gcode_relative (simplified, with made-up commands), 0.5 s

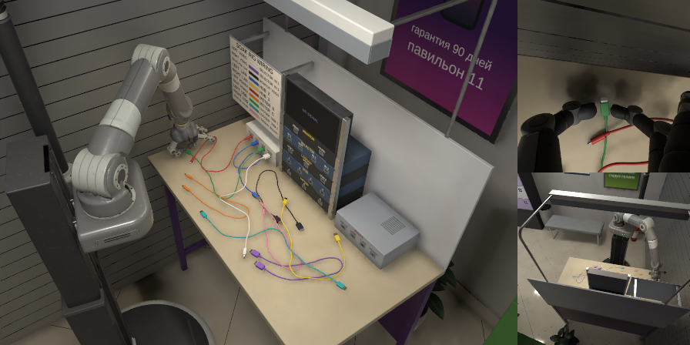R 382 569 18, 4 23 -97, 95 29 10, 21, tips 0 -23 158, 30 125 157, 0 21 160, -30 124 157. Camera 146 -994 1338, 25 68 -69, 94 -35 0

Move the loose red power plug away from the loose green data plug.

G91 G1 X0.0 Y0.4 Z11.9 A0.0 B0.0 C0.0 S20.6
